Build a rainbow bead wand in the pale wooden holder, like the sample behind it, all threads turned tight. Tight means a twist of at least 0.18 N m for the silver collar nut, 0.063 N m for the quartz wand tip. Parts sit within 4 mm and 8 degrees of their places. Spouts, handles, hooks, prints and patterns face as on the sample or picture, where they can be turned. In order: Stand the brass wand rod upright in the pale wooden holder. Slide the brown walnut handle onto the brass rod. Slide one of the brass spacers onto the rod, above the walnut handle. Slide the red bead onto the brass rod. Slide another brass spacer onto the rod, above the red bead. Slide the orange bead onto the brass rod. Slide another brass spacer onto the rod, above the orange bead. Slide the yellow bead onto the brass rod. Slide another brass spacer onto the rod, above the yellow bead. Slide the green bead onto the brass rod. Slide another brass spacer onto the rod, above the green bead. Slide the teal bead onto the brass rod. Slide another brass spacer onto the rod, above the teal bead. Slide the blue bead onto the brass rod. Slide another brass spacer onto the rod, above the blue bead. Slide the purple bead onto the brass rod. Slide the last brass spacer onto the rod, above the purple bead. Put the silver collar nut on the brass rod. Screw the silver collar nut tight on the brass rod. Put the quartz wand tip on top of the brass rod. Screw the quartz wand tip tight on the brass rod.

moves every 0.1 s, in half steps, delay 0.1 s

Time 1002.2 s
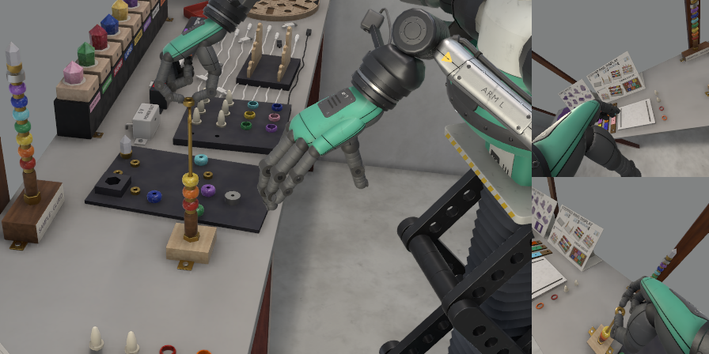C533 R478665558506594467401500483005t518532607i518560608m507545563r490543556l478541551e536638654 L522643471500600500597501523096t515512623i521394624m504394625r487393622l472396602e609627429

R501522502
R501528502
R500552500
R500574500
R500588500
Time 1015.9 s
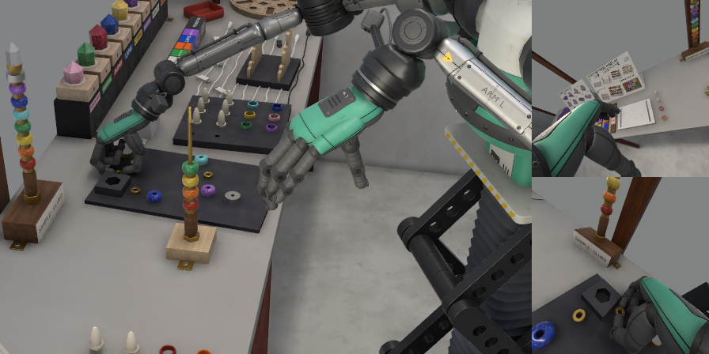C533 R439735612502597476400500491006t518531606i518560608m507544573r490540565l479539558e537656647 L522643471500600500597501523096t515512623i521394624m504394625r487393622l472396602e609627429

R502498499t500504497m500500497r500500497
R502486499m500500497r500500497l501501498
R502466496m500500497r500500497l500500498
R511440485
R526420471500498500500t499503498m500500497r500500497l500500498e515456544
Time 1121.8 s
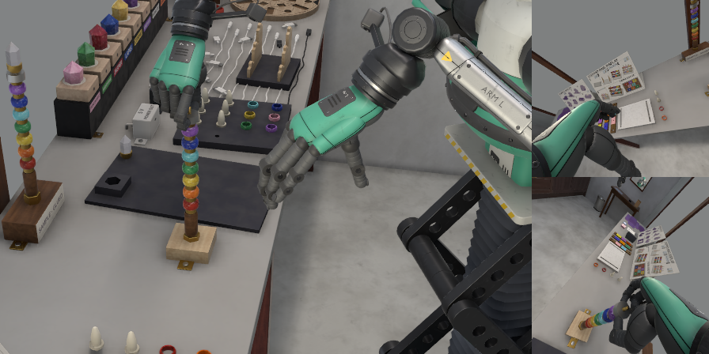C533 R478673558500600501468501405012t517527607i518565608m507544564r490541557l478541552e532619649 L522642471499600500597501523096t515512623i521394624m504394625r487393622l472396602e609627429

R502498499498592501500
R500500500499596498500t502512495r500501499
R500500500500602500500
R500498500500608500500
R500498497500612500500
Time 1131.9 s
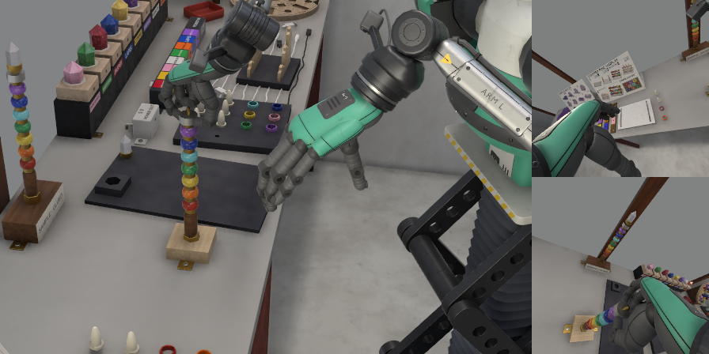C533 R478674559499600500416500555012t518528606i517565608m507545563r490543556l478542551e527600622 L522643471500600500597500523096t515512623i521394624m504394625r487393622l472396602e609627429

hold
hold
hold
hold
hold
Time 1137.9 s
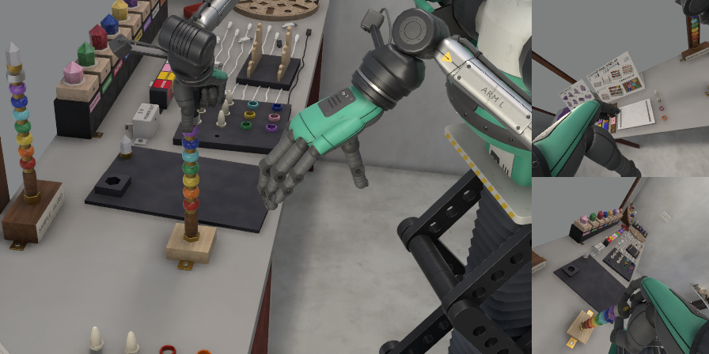C533 R479674558500600501510499599012t516528606i518565608m507545563r490543556l478542551e523609600 L522643471500600500597501523096t515512623i521394624m504394625r487393622l472396602e609627429

hold
R500500500500498500500t503512495i502488495
R500498500500496500500t499500500i500499500
R500498500500494500500t500499500i500501500
R501500502500494500500t500498500
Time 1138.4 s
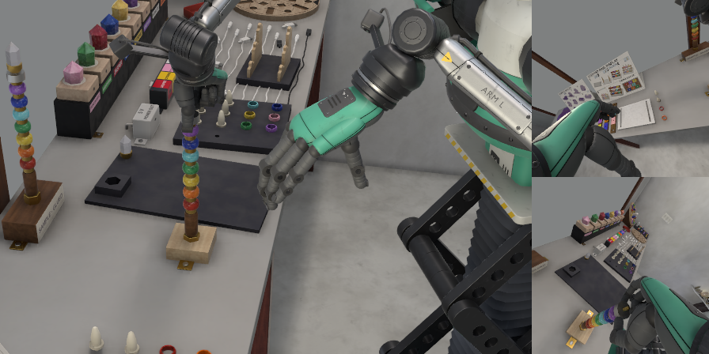C533 R479673558500600501507499600014t516527607i517567608m507545563r490543556l478542551e523608600 L522643471500600500597501523096t515512623i521394624m504394625r487393622l472396602e609627429

R501500502500482500500t501498500i500501500
R500500500500464500500t500497500i500502500
R500500500500432500500t500494500i499507500m500499504r500498504l501498502e507470537
R500498500500404500500i499506499m500500506l501498503
R501496502500390500500t500498500i499503500m500500506r500498507l500498505
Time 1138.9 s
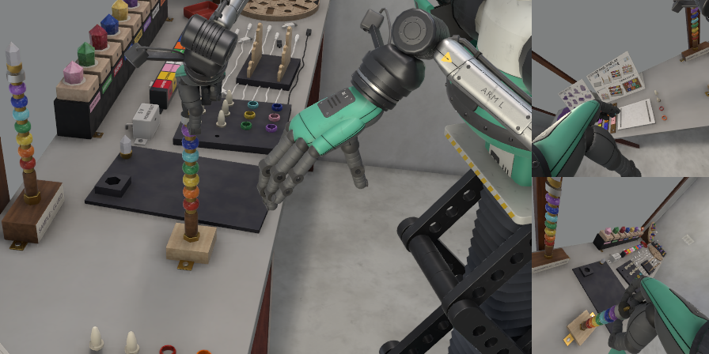C533 R479674558501600501471499596022t516522607i517572608m507544565r490542558l479540552e524605604 L522643471500600500597500523096t515512623i521394624m504394625r487393622l472396602e609627429

R500498503500388500500m500500503l500499504e518474589
R498500501500388500500i500499500m499499505r500500504
R500500500500386500500r500500502l501500502e525494598
R500498500500386500500m500499504r500500502
R500498500500394500500m500500502l500500502e529516593
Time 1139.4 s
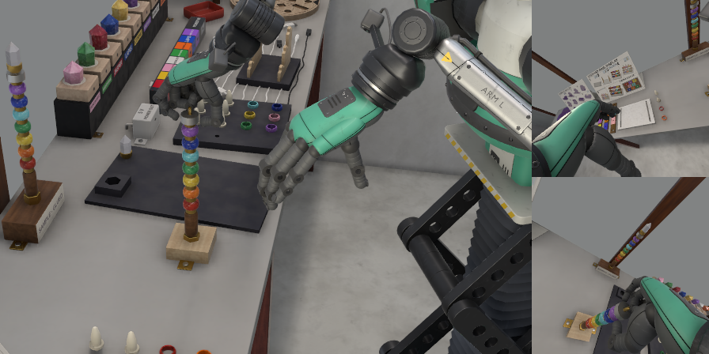C533 R479674558500600501403500526022t516521607i517573608m506544573r490541564l479539558e528600627 L522642471500600500597501523096t515512623i521394624m504394625r487393622l472396602e609627429

R498500501498432501500r500500501
R498498501l500500501
hold
hold
R499500498500508500500t501503500i501497500
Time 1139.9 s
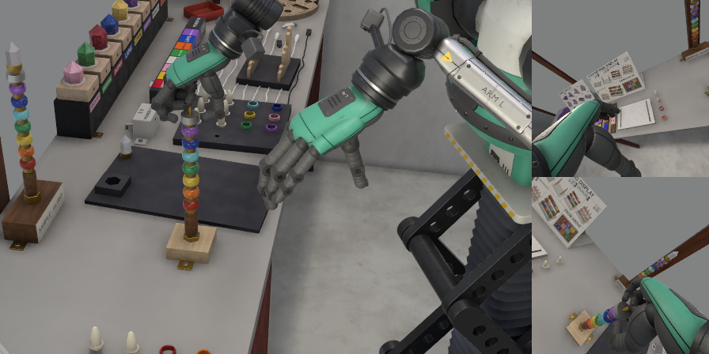C533 R478673558500600500401500486022t516521607i517573608m506544574r490541566l478539559e532602640 L522643471500600500597501523096t515512623i521394624m504394625r487393622l472396602e609627429

R500500500500514500500t501505500i501495500
Ri501495500
Ri500495500
R500500500500502500500t500502500i500495500
Rt500501499i500497499
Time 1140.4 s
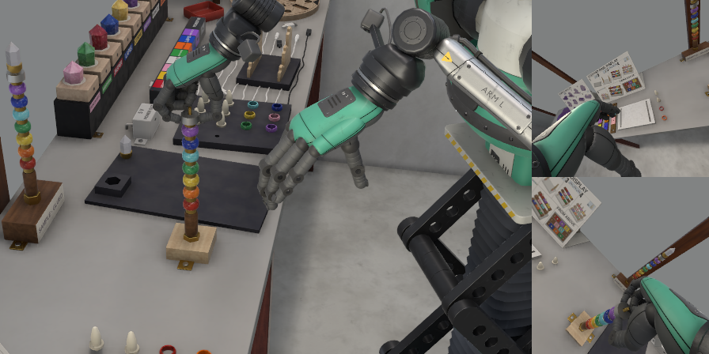C533 R478673558500600500400500493015t517525607i517566608m506544574r490541566l478539559e531602638 L522643471500600500597501523096t515512623i521394624m504394625r487393622l472396602e609627429

Rt501510496i502489495m500500497r500500498l501501498
Rt502518492i504482490r500500497
Rt502521490i504480488m500500497l501500497
Rt502523489i503478487m500500497r500500497l500500498
Ri501479488m500500497r500500497l500500498
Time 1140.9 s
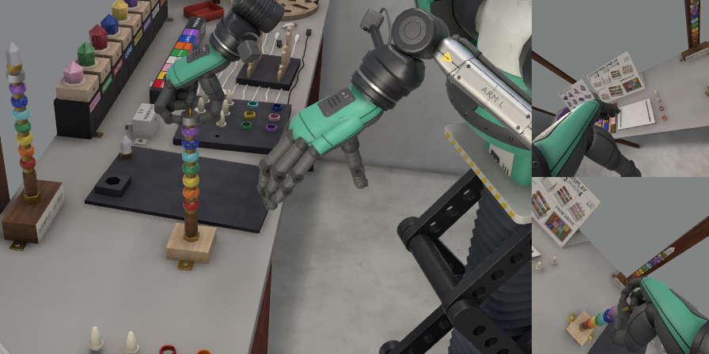C533 R478674558500600500400500493012t517527606i520564607m506544571r490541563l479539557e531602638 L522643471500600500597501523096t515512623i521394624m504394625r487393622l472396602e609627429

Rm500500497l500500498
Rm500500497r500500497l501501498
hold
Rm501500497r500501497l500501498
R500496500
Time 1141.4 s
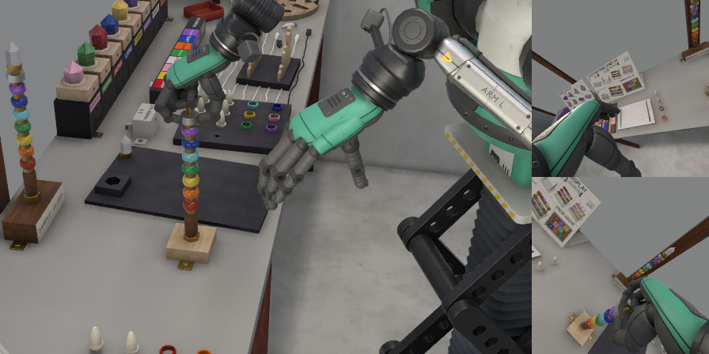C533 R478674558500600500400500493011t517528606i518565607m506544567r490541559l479540553e531602638 L522643471500600500597501523096t515512623i521394624m504394625r487393622l472396602e609627429

Rm500500497l500501498
Ri504478487m500501498r499501499
hold
hold
Rr500501499l500500499
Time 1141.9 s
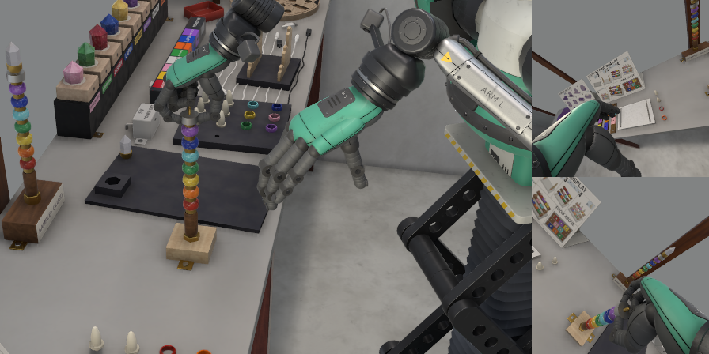C533 R478674558500600500400500493012t517528606i518565608m507545563r490542557l479542551e531602638 L522643471500600500597501523096t515512623i521394624m504394625r487393622l472396602e609627429

R500498500500504500500
R501498502500512500500
R501496502500518500500
R502498499500520500500e497488482
R502498499500518500500
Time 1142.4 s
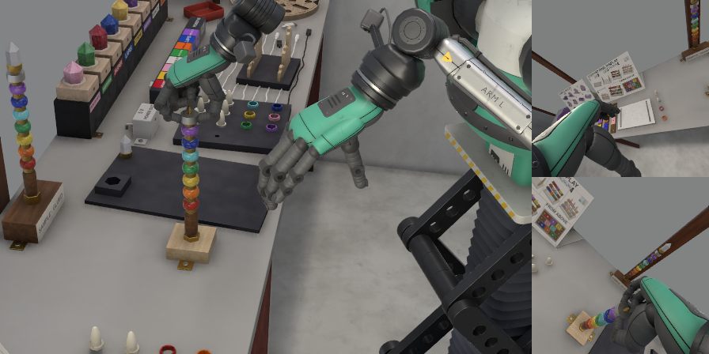C533 R478674558500600500400500502012t516528606i518565608m507545563r490543556l478542550e531602637 L522643471500600500597501523096t515512623i521394624m504394625r487393622l472396602e609627429

R501498502502518499500
R500498500500518500500
R500498500500520500500
R501498502500520500500
R501498502500520500500t507521490m500500499
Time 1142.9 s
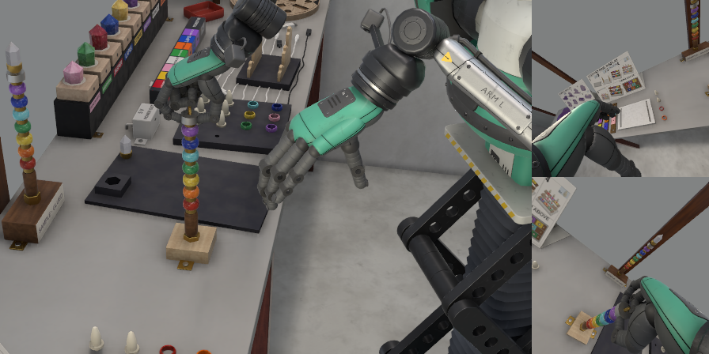C533 R478674558500600500402500518011t514528606i518565608m507545563r490543556l478542550e530600632 L522643471500600500597501523096t515512623i521394624m504394625r487393622l472396602e609627429

R501498502500518500500
R500498500500518500500
R501498502500518500500
R501498502500520500500
R501498502502518499500
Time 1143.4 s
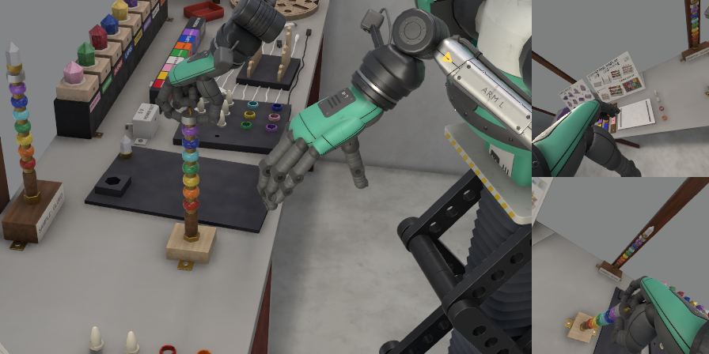C533 R479674558500600500406500534012t516528606i518565608m507545562r490543556l478542550e528600628 L522643471500600500597501523096t515512623i521394624m504394625r487393622l472396602e609627429

R500498500502512499500
R500498500500508500500
R503498500500508500500
R503498500500508500500e501492492
R501498502500506500500t503520491i504481489
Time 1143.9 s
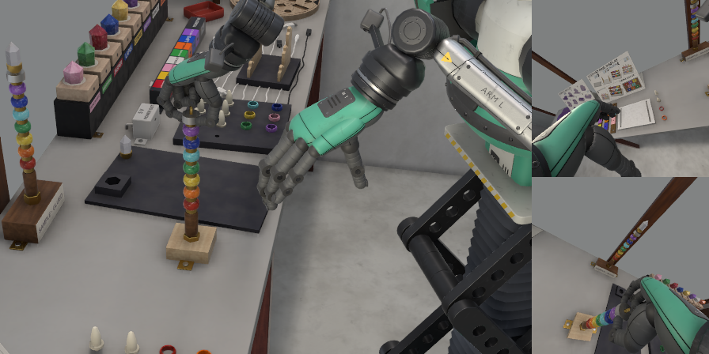C533 R479674558501600501409500541011t518528606i518563607m507545562r490543556l478542550e528600626 L522643471500600500597501523096t515512623i521394624m504394625r487393622l472396602e609627429

R500498500500508500500t503522489i504480487
R501498502500514500500
R503498500500518500500
R503498500500518500500
R500498500500518500500
